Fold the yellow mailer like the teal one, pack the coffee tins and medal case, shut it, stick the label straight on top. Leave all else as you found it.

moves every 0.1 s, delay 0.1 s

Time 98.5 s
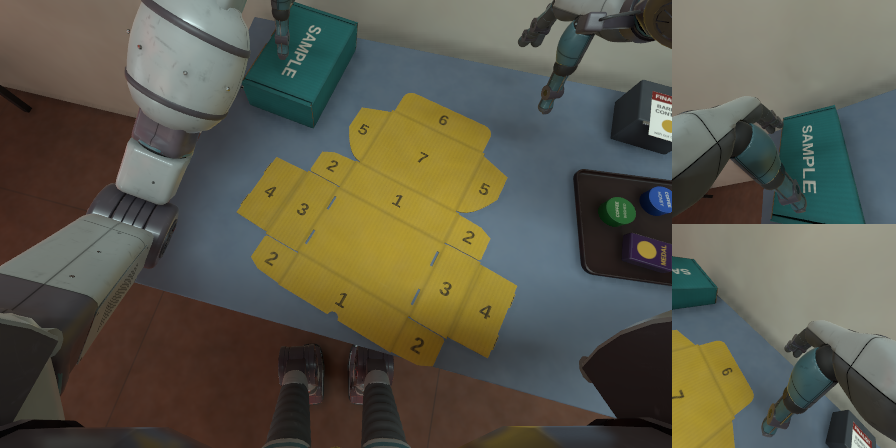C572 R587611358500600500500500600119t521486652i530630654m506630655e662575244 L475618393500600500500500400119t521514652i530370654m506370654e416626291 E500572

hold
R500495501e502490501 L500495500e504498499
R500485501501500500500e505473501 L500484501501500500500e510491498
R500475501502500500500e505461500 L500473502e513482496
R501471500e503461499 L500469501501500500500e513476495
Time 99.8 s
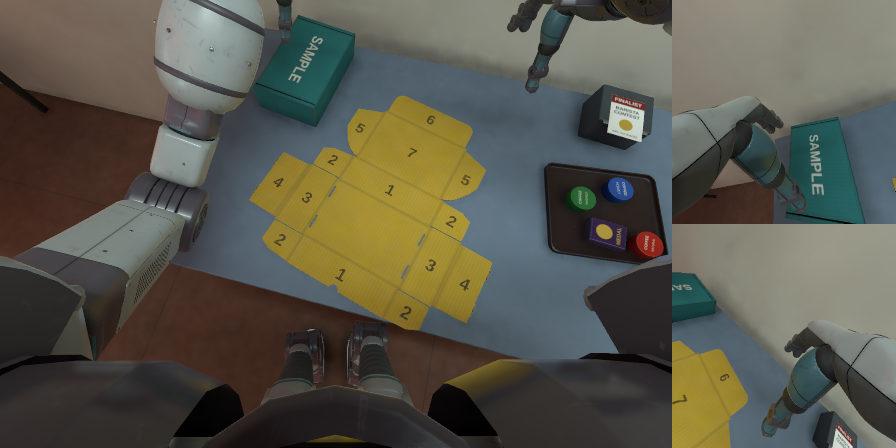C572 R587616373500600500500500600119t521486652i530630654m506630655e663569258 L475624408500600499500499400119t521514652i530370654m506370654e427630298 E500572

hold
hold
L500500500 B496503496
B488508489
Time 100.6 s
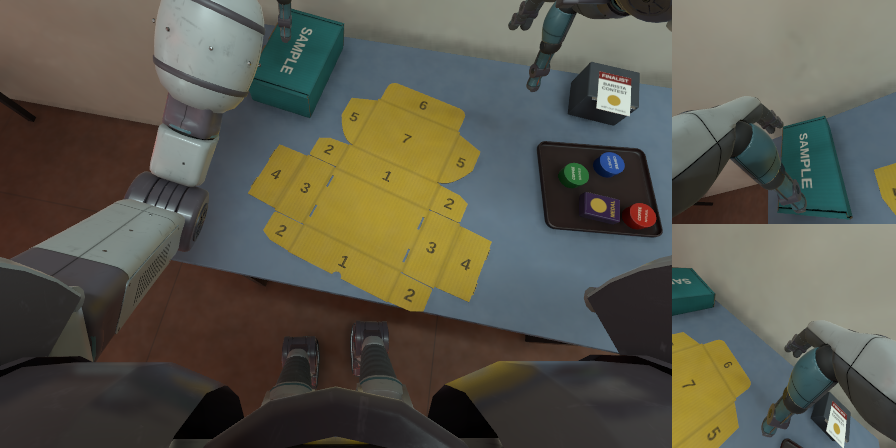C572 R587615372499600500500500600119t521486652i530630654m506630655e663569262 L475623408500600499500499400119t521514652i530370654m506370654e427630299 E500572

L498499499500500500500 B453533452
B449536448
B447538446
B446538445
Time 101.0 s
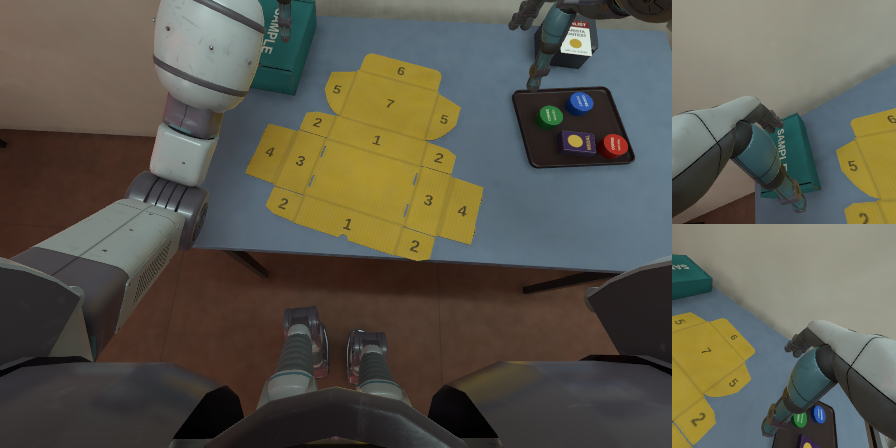C572 R587615372499600500500500600119t521486652i530630654m506630655e664569264 L475623408500600499500499400119t521514652i530370654m506370654e427630300 E500572

L499499499 B446538446
B448537448
B451534451
B456531455
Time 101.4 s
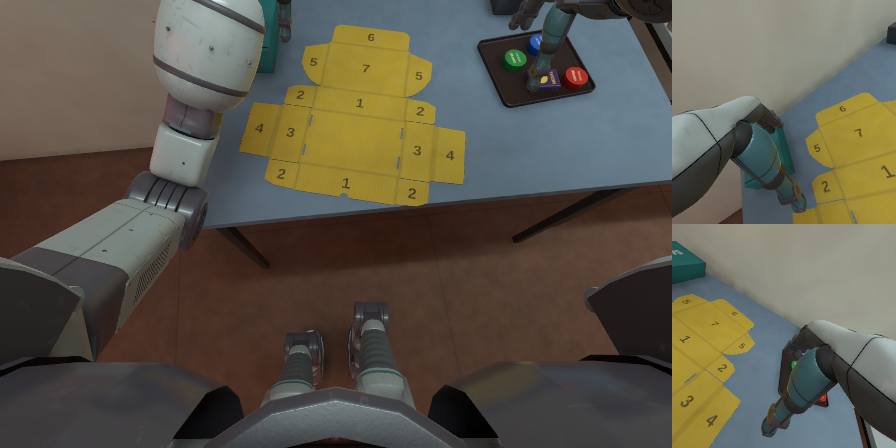C572 R587615373499600501500499600119t521486652i530630654m506630655e664569264 L475622408500600500500500400119t521514652i530370654m506370654e428630301 E500572

B462527461
B468522468
B476516476
B484510484
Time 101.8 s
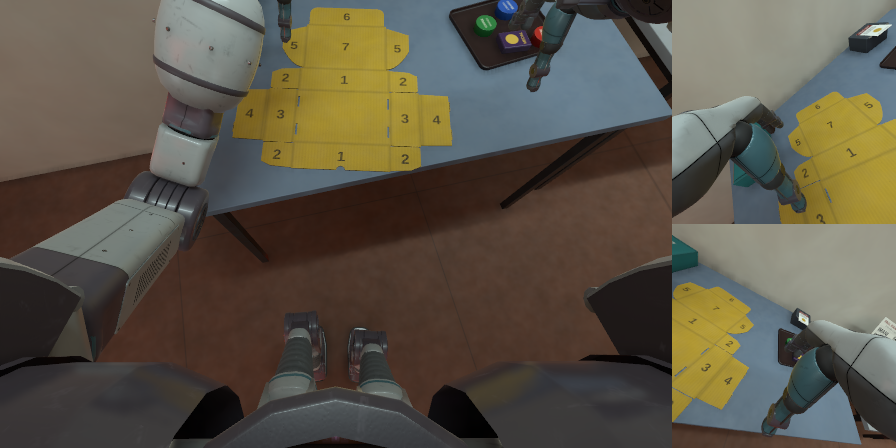C572 R588615373499600501500499600119t521486652i530630654m506630655e664569262 L475622408500600500500500400119t521514652i530370654m506370654e428630300 E500572

B493504492
hold
hold
hold
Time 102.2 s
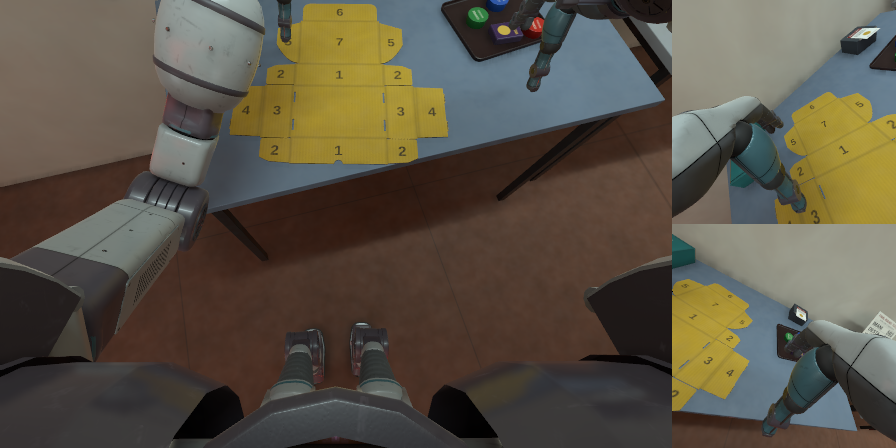C572 R588615373500600501500499600119t521486652i530630654m506630655e663569258 L475622408500600500500500400119t521514652i530370654m506370654e428630299 E500572

hold
hold
hold
hold
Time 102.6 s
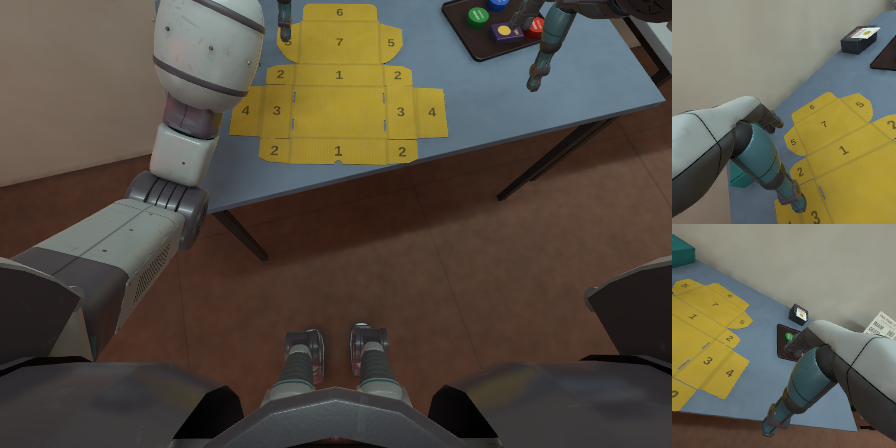C572 R588615373500600500500500600119t521486652i530630654m506630655e663569258 L475622408500600500500500400119t521514652i530370654m506370654e428630299 E500572

hold
hold
E500512
E495499
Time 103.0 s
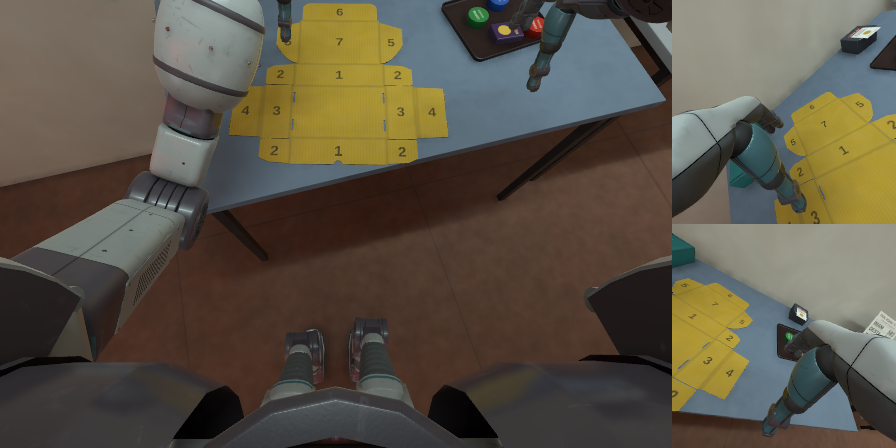C572 R587615373499600500500500600119t521486652i530630654m506630655e663569258 L475622408500600499500499400119t521514652i530370654m506370654e427630298 E500572

E485472
E474438
E467412
E468411
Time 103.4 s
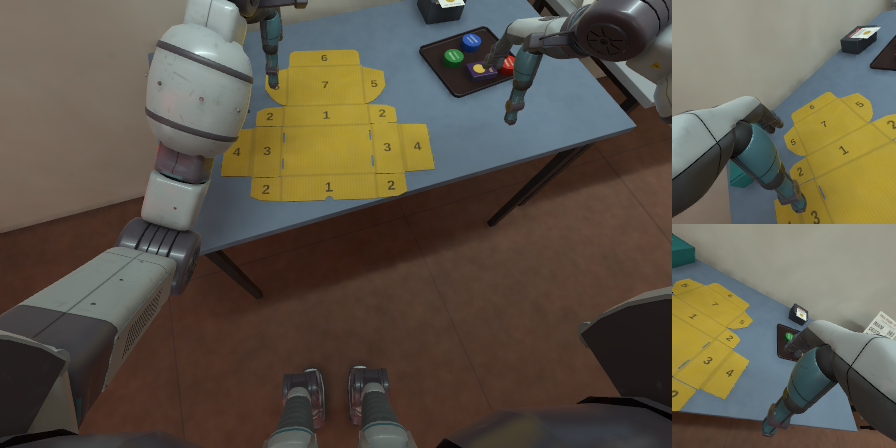C566 R580616375500600500495500600119t521486652i530630654m506630655e662571264 L466624405500600500505500400119t521514652i530370654m506370654e424631293 E497566

E476434
hold
hold
hold
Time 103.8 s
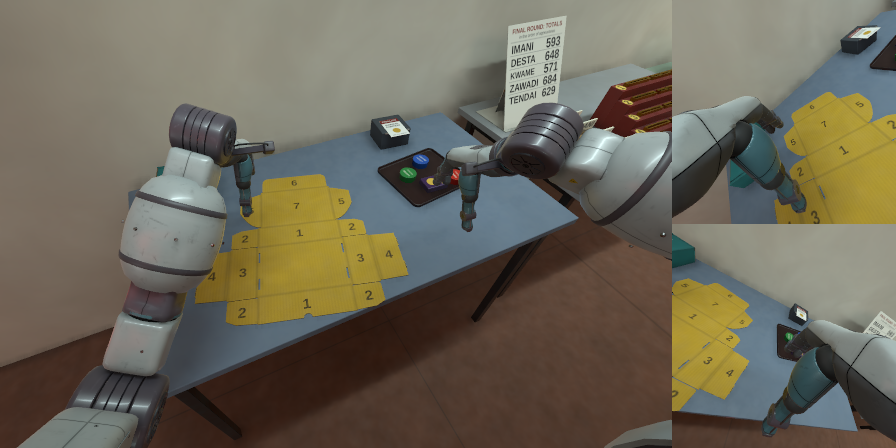C548 R563622379499600500483500599119t521486652i530630654m506630655e657576278 L446629394500600500517500401119t521514652i530370654m506370654e418637279 E490548

hold
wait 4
R498501499500500501500
R495502497499499502500
R492503495498499504500
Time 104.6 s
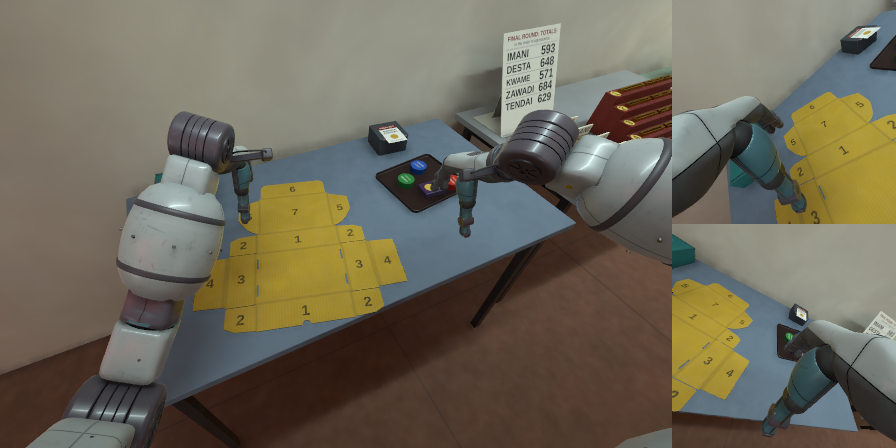C547 R562622378499600500483500598119t521486652i530630654m506630655e657577279 L446630394500600500517500401119t521514652i530370654m506370654e418637278 E490547

R489504494497499505500
R486505492496499506500e500500501
R483506490495499508500e500499501
R480505488495499510500e500500499
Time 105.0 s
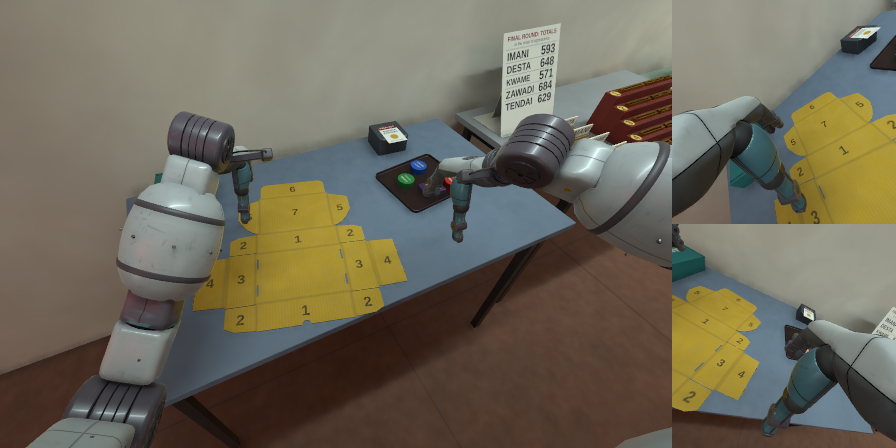C547 R557624376492600496481503598119t521486652i530630654m506630655e657577279 L446630394500600500517500401119t521514652i530370654m506370654e418637278 E490547

R477505486494498511500e500501499
R475505484493498513500e500501499
R473504483492499514500e500502499
R471501482491500516500e500501499
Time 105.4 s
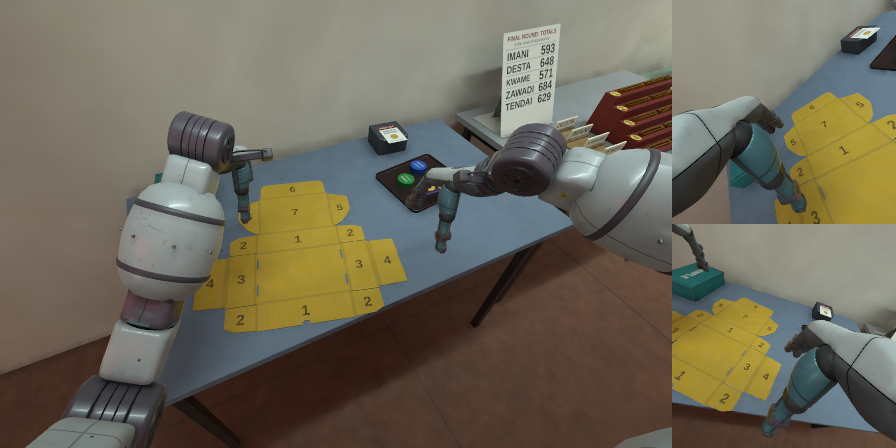C547 R547626369476596487478508597119t521486652i530630654m506630655e657578279 L446630394500600500517500401119t521514652i530370654m506370654e418637278 E490547

R469499480490500517500e500501499
R468499478488501518500e500502499
R468496478487502519500e500502499
R469492479487503520500e500502499 L500500500
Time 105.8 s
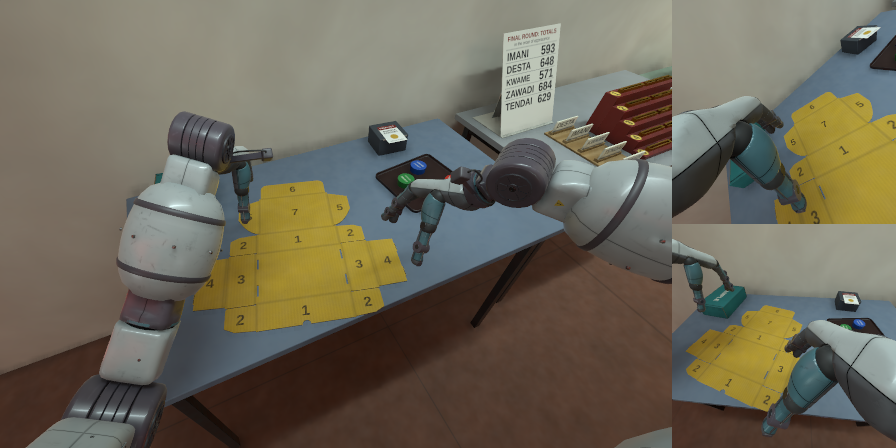C547 R532626360454584473475517595119t521486652i530630654m506630655e656579279 L446630394500600500517500401119t521514652i530370654m506370654e418637278 E490547

R469489480486503521500e500502499
R470486481484505522500e500502499
R472483484483506522500e499502499
R474483486481507522500e499503499
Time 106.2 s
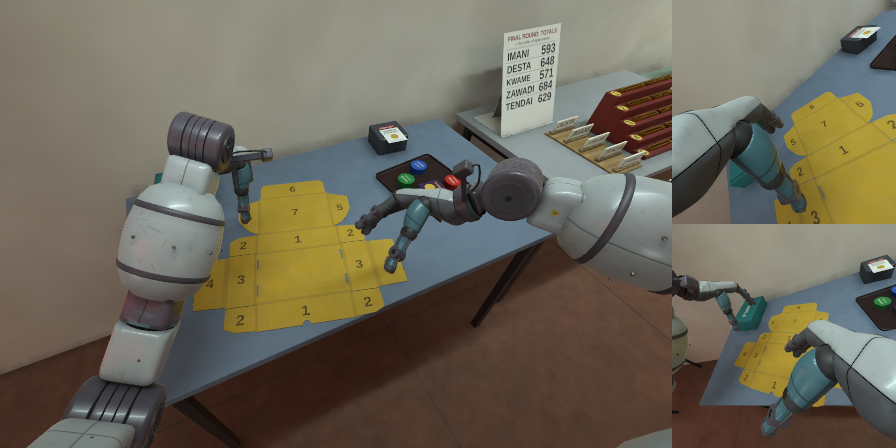C547 R518619350430559460473529592119t521486652i530630654m506630655e656579278 L446629394500600500517500401119t521514652i530370654m506370654e418637278 E490547

R477480491480509523500e499503498
R480480495479511523500e500504498
R484481500478513522500e500504498
R489482505477514521500e499504498
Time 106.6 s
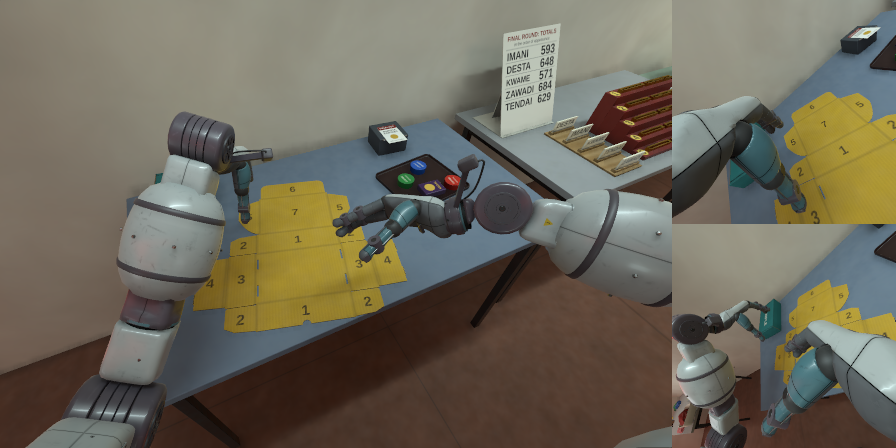C547 R506610346411519459471546584119t521486652i530630654m506630655e656581278 L446630394500600500517500401119t521514652i530370654m506370654e418637278 E490547

R493483511476515521500e499503498
R497488516475516520500e499504499
R502493521475517519500e499504499
R506495525475518517500e499504499
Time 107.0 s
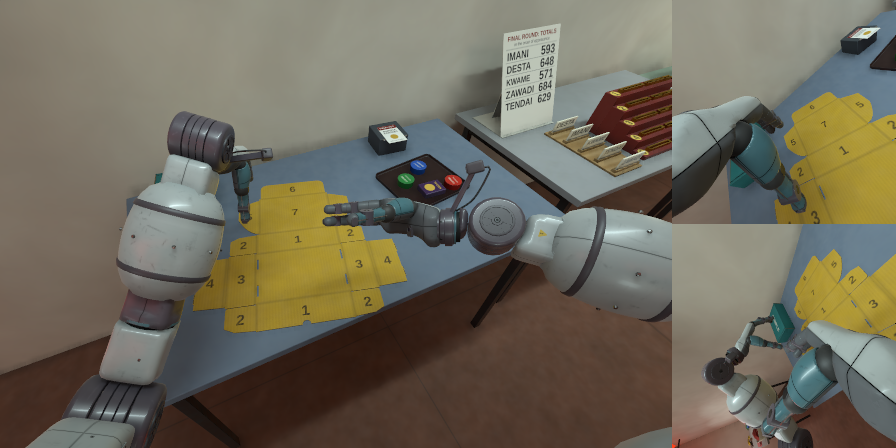C547 R503601352404479481471565570119t521486652i530630654m506630655e655582278 L446630394500600500517500401119t521514652i530370654m506370654e418637278 E490547

R510496529475518516500e499503499
R514499531476518515500
R517501533477519514500
R519503533477519513500e499503501
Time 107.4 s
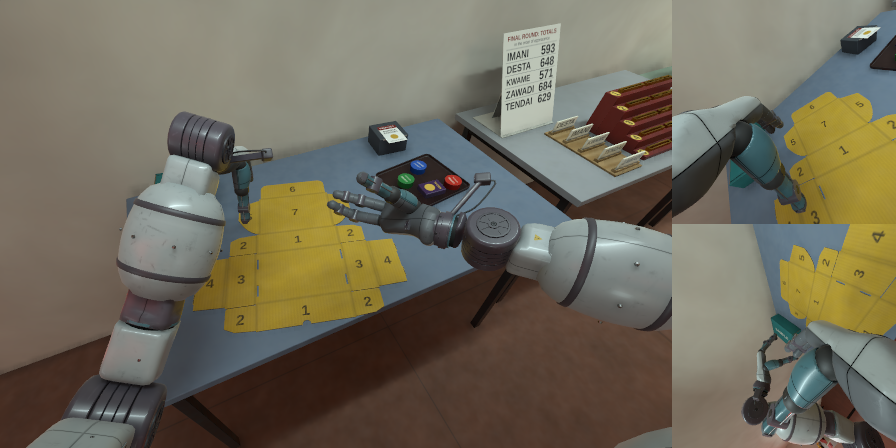C547 R507598366413455518469581550119t521486652i530630654m506630655e655584277 L446630394500600500517500401119t521514652i530370654m506370654e418637278 E490547

R521505533478519512500
R524507532477519511500e498502501
R524508529478518510500e498500502
R523512524478517509500e498501503
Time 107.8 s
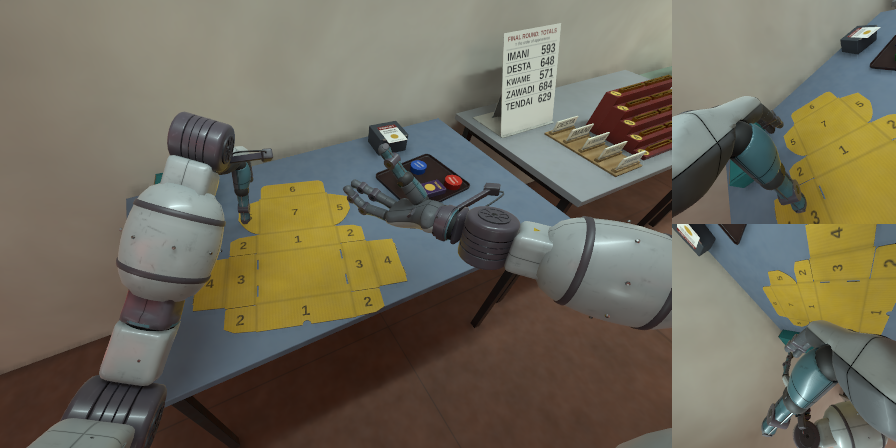C547 R518600382432453556464588530119t521486652i530630654m506630655e654585278 L446630394500600500517500401119t521514652i530370654m506370654e418637278 E490547

R522517520478516508500e498503503
R521519515477515507500e498502502
R519521511477514507500e498501502
R517524505476513507500e498502503
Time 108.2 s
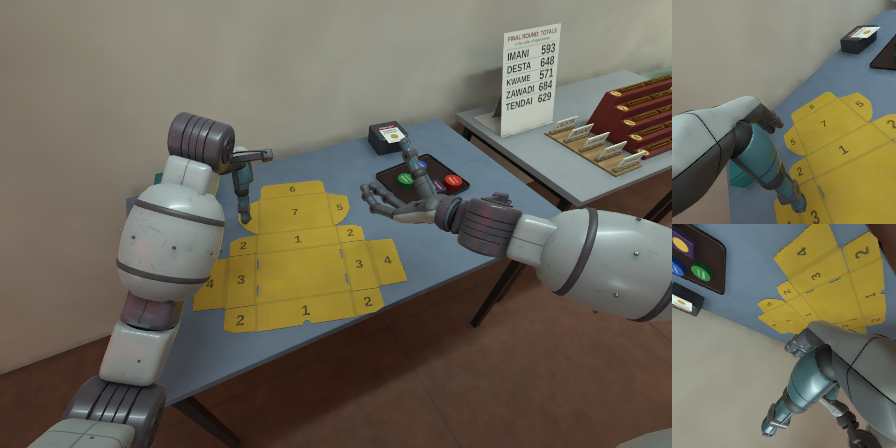C547 R529608392454470584458590509119t521486652i530630654m506630655e654585278 L446630394500600500517500401119t521514652i530370654m506370654e418637278 E490547

R515526501476512506500e498503503
R513525497475512506500e497503503
R510524495475512507500e496503504
R507527491474512508500e495505505
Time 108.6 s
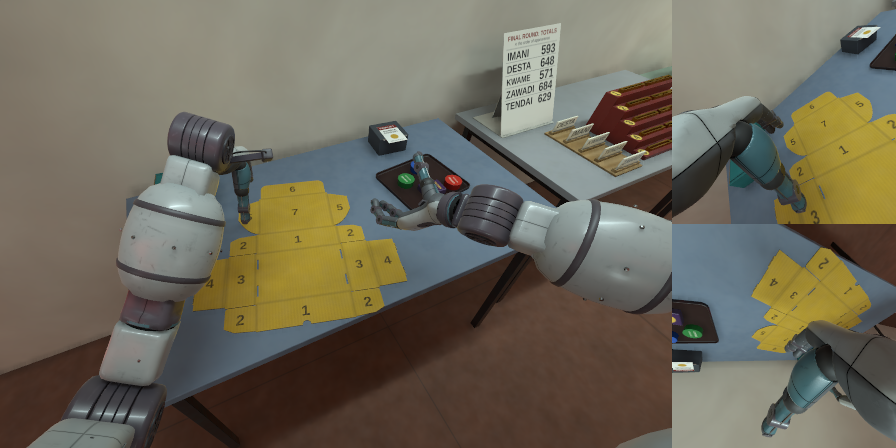C547 R536620393472500596448584485119t521486652i530630654m506630655e653586279 L446629394500600500517500401119t521514652i530370654m506370654e418637278 E490547

R505527489473512509500e495507505
R503523488473513510500e494508505
R501521486473513511500e492509506
R498519485472514511500e492510506
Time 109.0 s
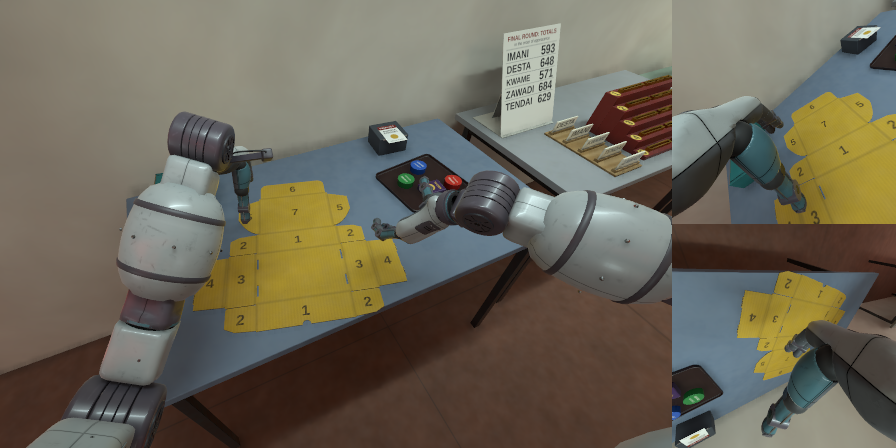C547 R539633388487536593433566465119t521486652i530630654m506630655e651589281 L446630394500600500517500401119t521514652i530370654m506370654e418637278 E490547

R496517484472514511500e491510507
R493513483473514510500e490510507
R492511483474514510500e490511507
R490506483475513509500e490511507
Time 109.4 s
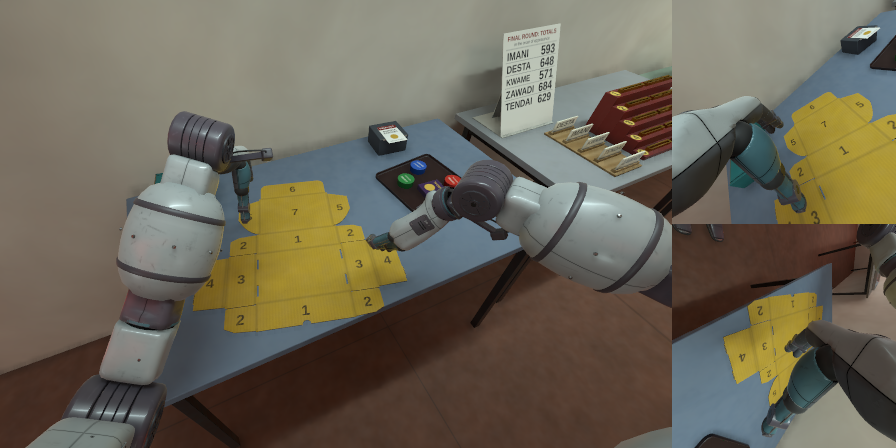C547 R538642380496569572416537459119t521486652i530630654m506630655e647593284 L446630394500600500517500402119t521514652i530370654m506370654e418637278 E490547

R490504482475512508500
R490500484477511508500
R490499485479509507500
R490497486480508506500
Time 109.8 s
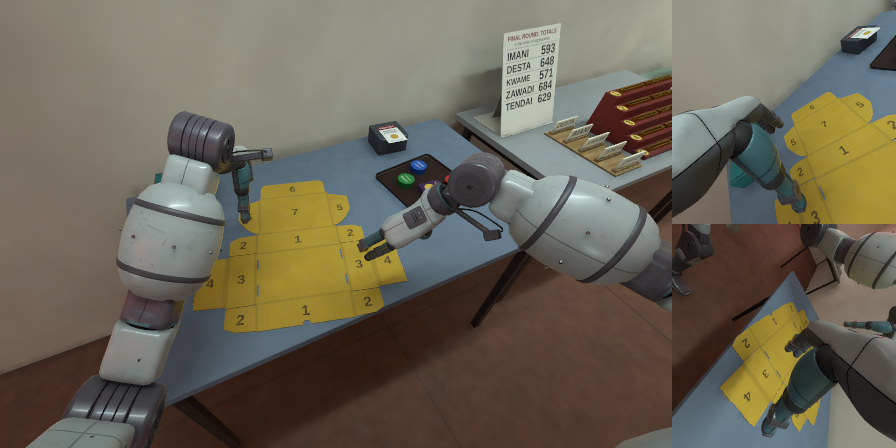C547 R533645371495590542406511467119t521486652i530630654m506630655e643597287 L446629394500600500517500402119t521514652i530370654m506370654e418637278 E490547

R490495487482507505500e492509504
R492495488484506504500e492509503
R493495489486505504500
R494494491488504503500
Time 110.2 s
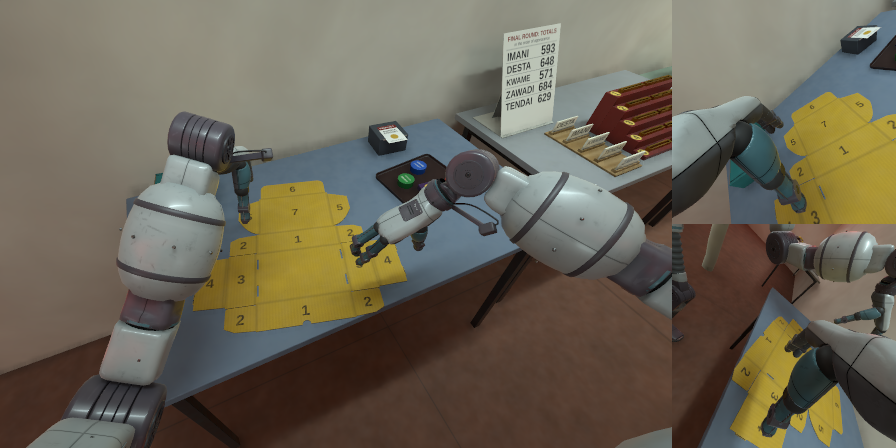C547 R529643364491598517403495476119t521486652i530630654m506630655e640601288 L446630394500600500517500401119t521514652i530370654m506370654e418637278 E490547

R495495493490503502500
R496496494492503502500
R497497495494502502500
R498498497496501501500
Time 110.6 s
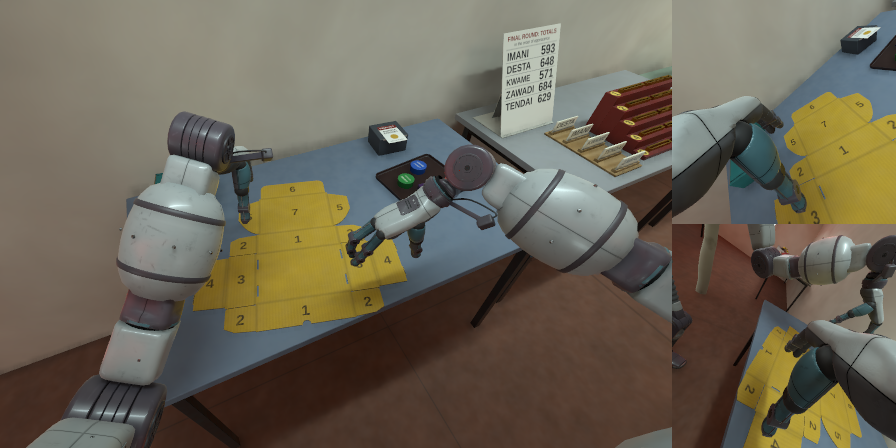C547 R527641359487599502402488483119t521486652i530630654m506630655e638602290 L446630394500600500517500401119t521514652i530370654m506370654e418637278 E490547

hold
R500500500499500500500
R500500500
hold
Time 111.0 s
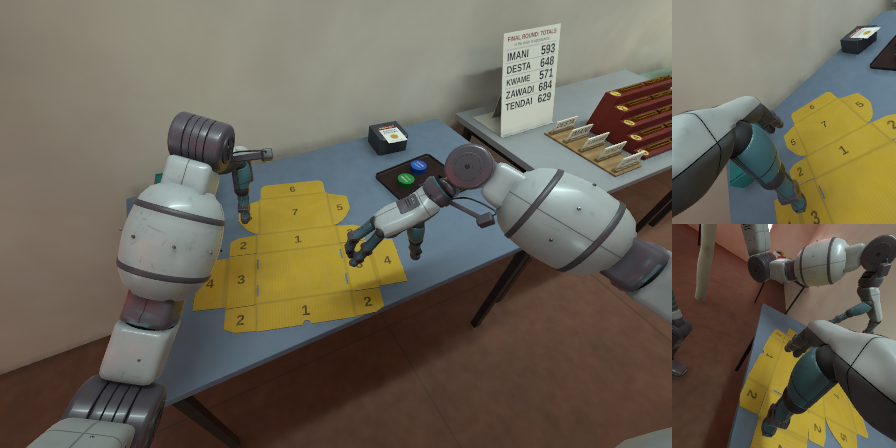C547 R526640359487599498402486484119t521486652i530630654m506630655e638602290 L446630394500600500517500401119t521514652i530370654m506370654e418637278 E490547

hold
hold
Li498500500m500515500
Li495500500m500548488
Li493500499m502569459
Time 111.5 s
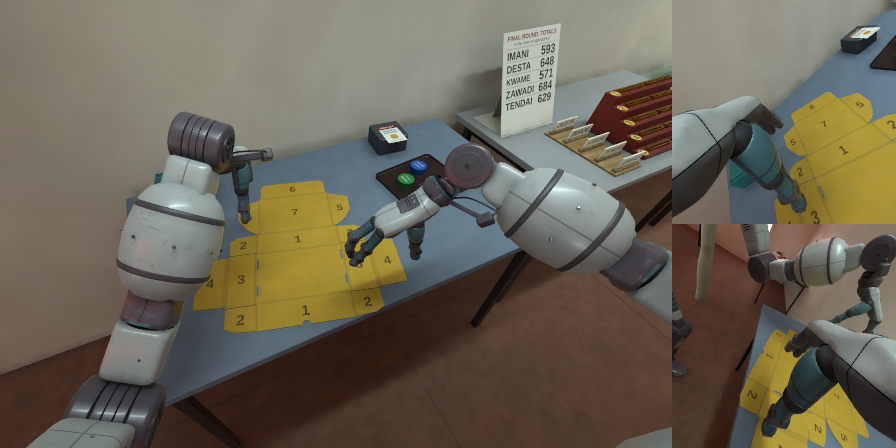C547 R526640359487599498402486484119t521486652i530630654m506630655e638602290 L446630394500600500517500401119t521514652i529370654m506378655e418637278 E490547

Li494500499m503558442
Lm503529452
hold
Lm500501493
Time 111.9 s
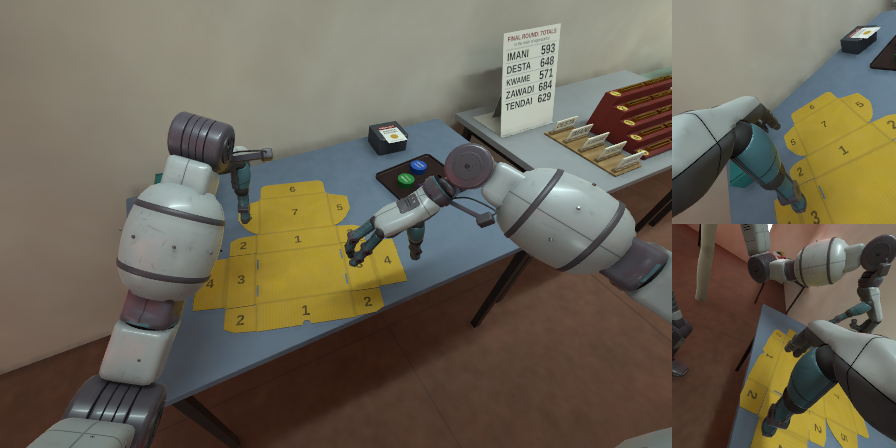C547 R526640359487599498402486484119t521486652i530630654m506630655e638602290 L446630394500600500517500402085t521514652i522371653m509445597e418637278 E490547

Lm500500498
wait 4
Rm500499500
Ri497500500m500482500
Ri494500500m500450485
Ri493500499m502433457
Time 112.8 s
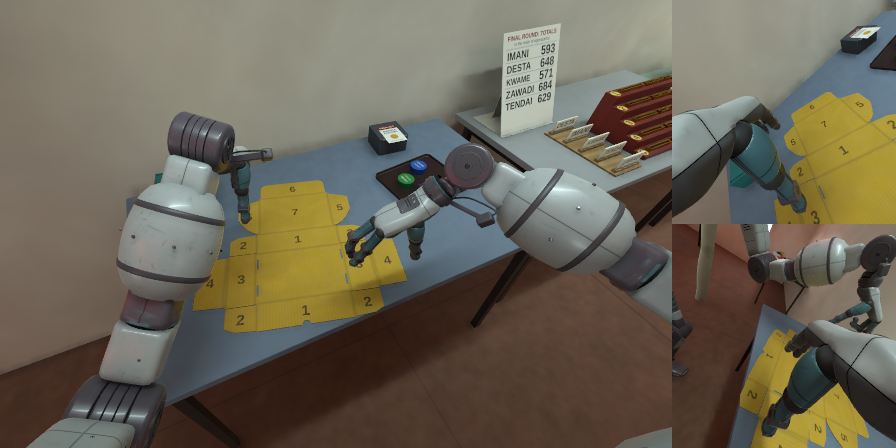C547 R526640359487599498402486484119t521486652i529630654m506626655e638602290 L446630394500600500517500401085t521514652i522371653m509446593e418637278 E490547

Ri494500499m503445442
Rm503473454
Ri499500500
hold
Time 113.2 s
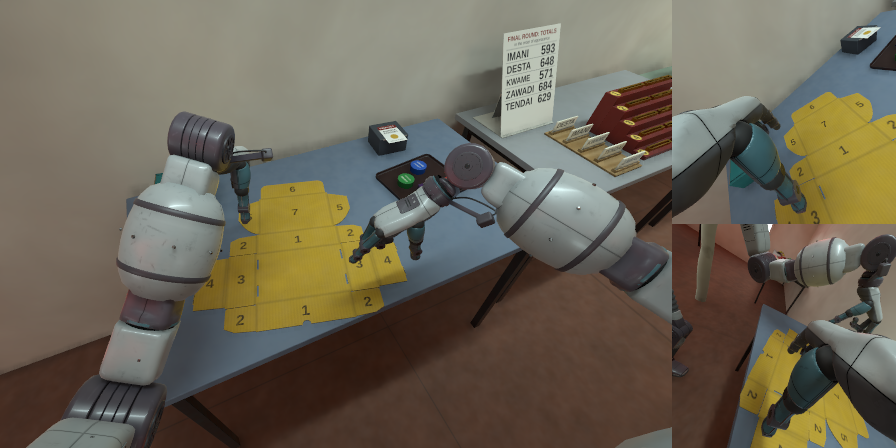C547 R526640359487599498402486484086t521486652i522629653m508556600e638602290 L446630394500600500517500401085t521514652i522371653m509446593e418637278 E490547

hold
Rm500500499
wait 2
R500505500t500502501i500492502 L497504490501507500500t500498500i499509502
R500511500t500505501i500488502 L495508480501515499500t500495501i499512502
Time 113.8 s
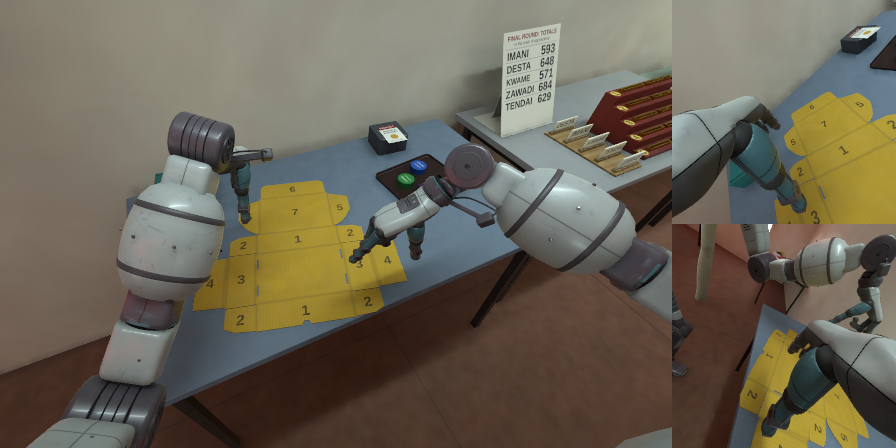C547 R526641359487599498402486484085t522486652i522629653m509554593e638602290 L446630394500600500516500401085t521514652i522371653m509446593e418637278 E490547

R499513499t500508501i500486501 L493510475501518499500t500492501i500514501
R499512499t500510501i500488500 L493508475502518498500t500491501i500512500
R500512500t500512501i500490500 L493509475501517498500t500489500i500511500
R501513500i500490499 L494510476501517499500t500489500i500511498
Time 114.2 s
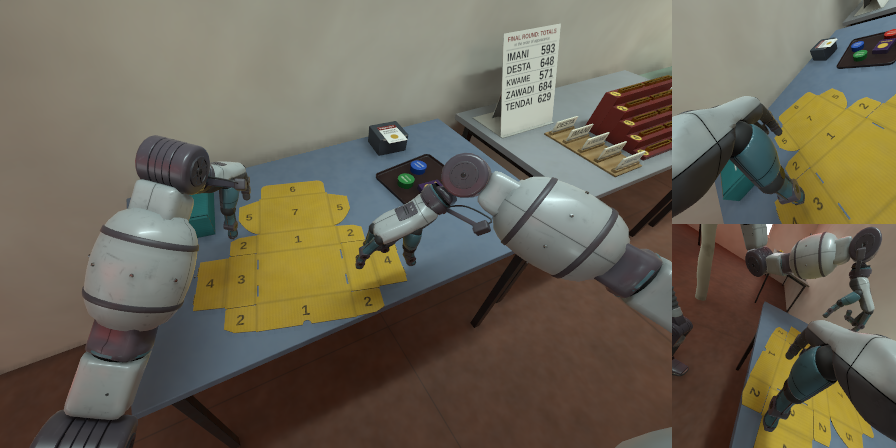C547 R526646359486599498402486484069t522494653i522612654m509554593e637604289 L443634383502600502490502401067t522504653i522388654m509446593e409640267 E490547

R501513500i500489494 L495509476501518499500t500489500i501511493
R500513500t500502498i501489488 L494510475501518498500t500489500i502511487
R500513500t499505499i502490484 L492509476501518498500t500490497i503509484
R500512500t500508499i503491486 L493510476501518498500t501489490i502509488
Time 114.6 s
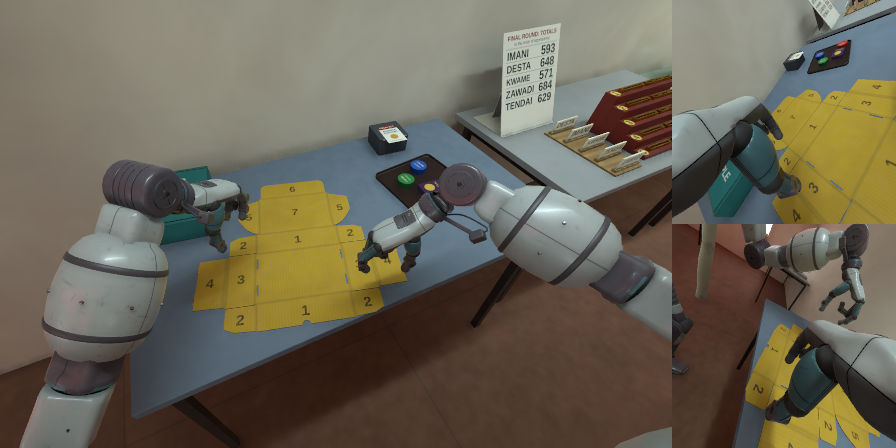C547 R526652359486599498402486484053t522503654i523597646m509554593e636606288 L440638373504600504464505407046t522491653i523404645m509446593e400642256 E490547

R500512500t500509498i502492492 L494509476501518498500t502489483i501503493
R500513500t501509493i501497497 L494509476501518499500t502491483i500504498
R500513500t502511485i500497500 L493510476501517499500t501492489i500504500
R500513500t502512482 L493510476500517498500t500496495
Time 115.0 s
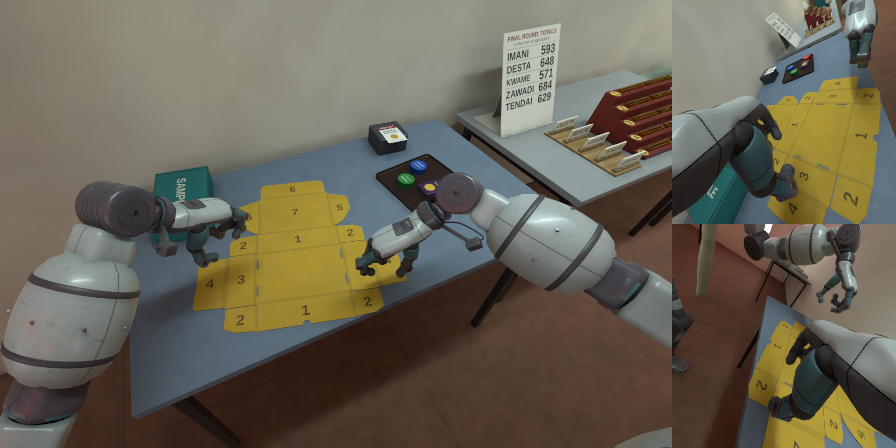C547 R526657359486599498402486484037t522515649i525589635m509554593e635608287 L438642362506600505441507420029t524477636i525410635m509446593e391641246 E490547

R500512500t501511486 L494510476500518498500t500497499i500502500e487497483
R500512500t499503500i500497499 L493510477501518499500
R500513500t500505503i501491497m500500497 L494512478501518499500t500498500
R500513500t500498499i500501500m499500500 L494514479501518499500t500499500i500501500
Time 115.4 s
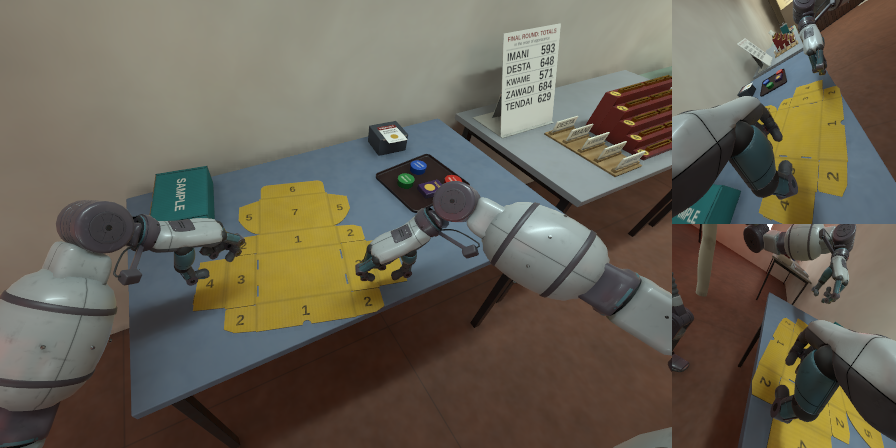C547 R526663359486599498402486484025t523525637i525586635m509554593e634610286 L435646352509600505422510438023t524473633i525413635m509446593e385639238 E490547

R500512500t501501496i500503501m500500501 L495518482500518498500t500497499i500503499m500500498
R500513499 L496522486500517499500t500499500i500499500m500500499
R500513499t501502498 L498524491501517499500t500499500i500499500
R500513500t500503498i500498499 L498525494501517499500m500500501
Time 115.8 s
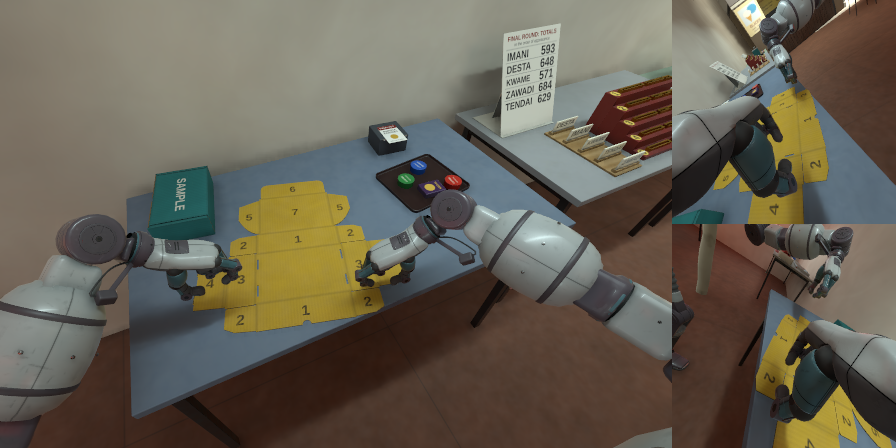C547 R526668359486599498402486484024t524526634i525587635m508554593e633612285 L434653345511599504410512458020t524471633i525415635m509446592e380638233 E490547

R500512501t500502500i499500500 L498527498501517499500
R500512500t500501500 L499530500501515499500
R500513500i500501500 L500537500500509500500e509506503
R500512500 L500541500
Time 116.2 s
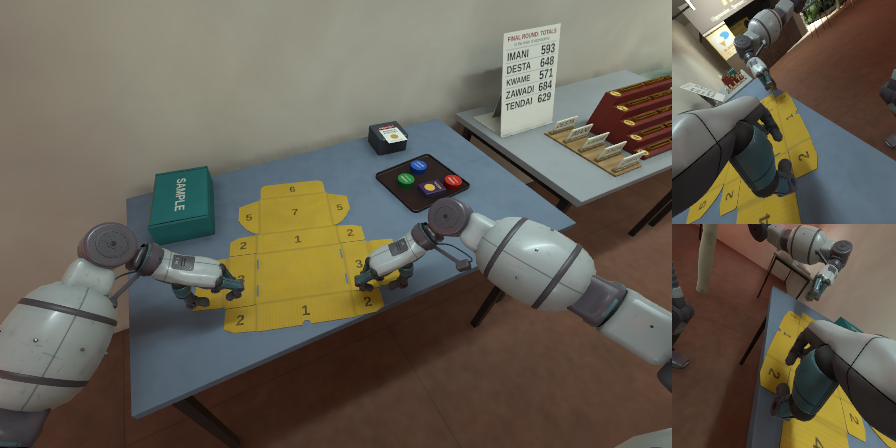C547 R526674358487599498402486484022t524529633i525587635m509554593e632614284 L433667344514599503402514484021t524471633i525413635m509446593e380637235 E490547

R501507500 L501528499
R500501500
hold
hold
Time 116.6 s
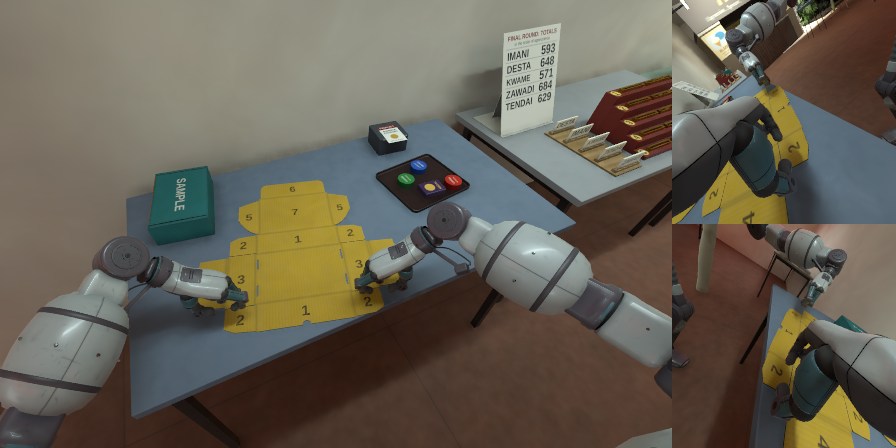C547 R526676359486599498402486484022t524529633i525587635m509554593e631615284 L433676344514599502402514485021t524471633i525413635m509446593e383639234 E490547

hold
L500500501
hold
L500500501
hold
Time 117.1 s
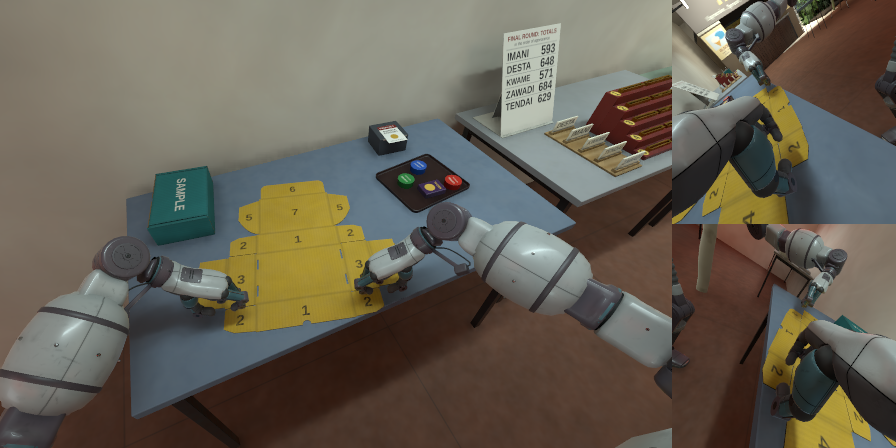C547 R526677358487599498402486484022t524529633i525587635m509554593e631615284 L433677344514599502402514485021t524471633i525413635m509446593e383639234 E490547

hold
hold
R500512500 L500512500
R501523500 L500523501
R500522499 L501522500
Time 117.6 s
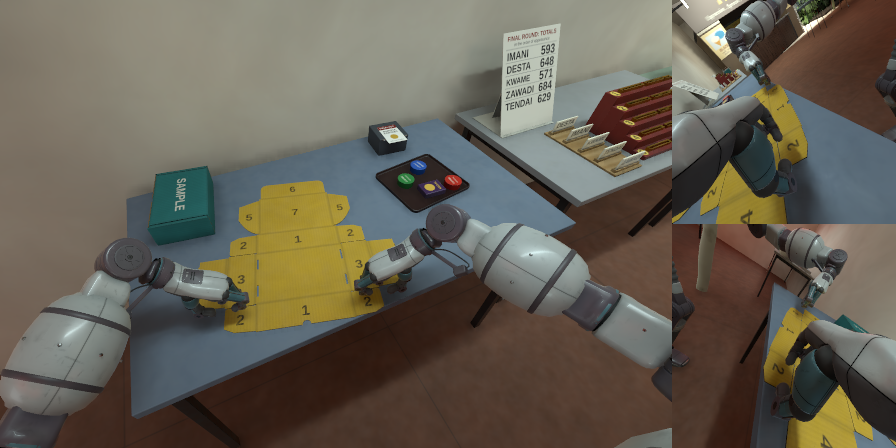C547 R526680359486599498402486484022t524529633i525587635m509554593e631616284 L433680344514599502402514485021t524471633i525413635m509446593e383640235 E490547

R500512501 L500512501
R501508501 L500508500
R501509499 L500509499
R500507499
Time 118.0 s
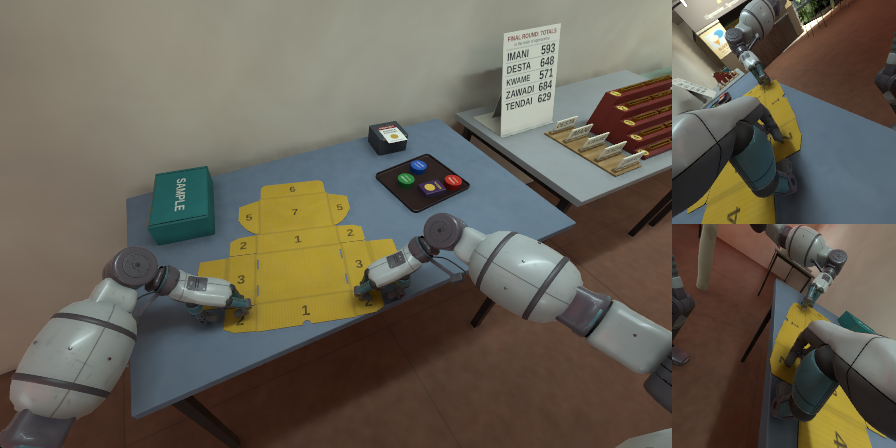C547 R526685359487599498402486485021t524530632i525587635m509554593e629618283 L433686344514599502402514485021t524471633i525413635m509446593e385641234 E490547

hold
hold
R498503499t500498503 L502502501
R496501499 L504502502
